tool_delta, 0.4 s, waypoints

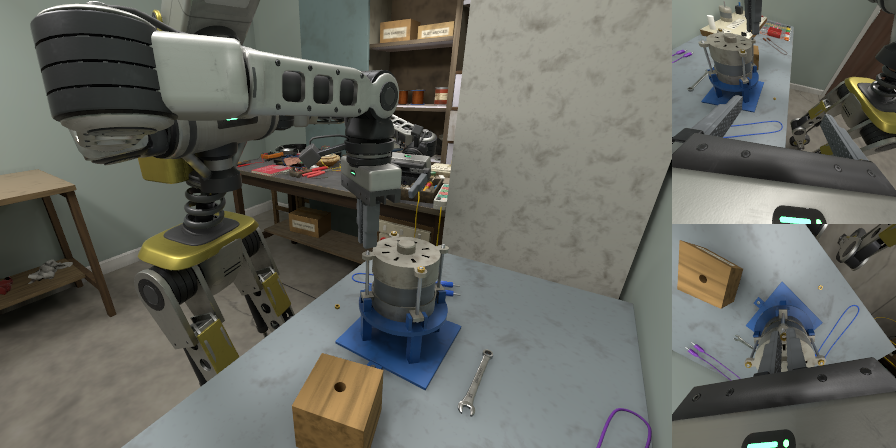R 45 222 469, 0 100 0, -33 0 94, 9. L 123 228 756, -56 35 -75, -80 0 60, 110. Base. Camera 426, -1 39 92, 100 2 0

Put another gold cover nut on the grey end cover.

R500500510500500500491 L500499500 B499500500
